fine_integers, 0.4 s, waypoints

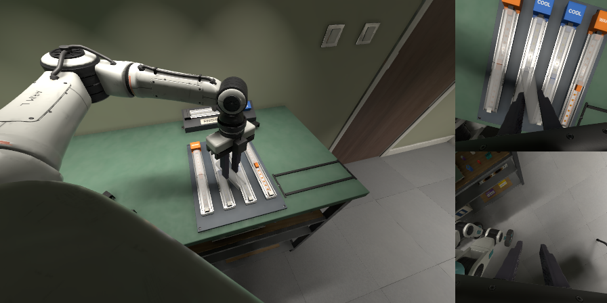R 259 -400 153, 0 0 -100, 8 -100 0, 38. L 419 192 76, -1 1 -100, 93 -37 -1, 28. Base. Head 30 46. Camera 140 40 497, 60 35 -72, 50 -87 0
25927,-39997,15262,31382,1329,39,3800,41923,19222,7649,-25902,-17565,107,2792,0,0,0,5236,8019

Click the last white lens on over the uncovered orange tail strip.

25931,-40001,15263,31400,1326,42,3800,47543,11192,6288,-28577,-12943,11,0,0,5,-1,5229,8021
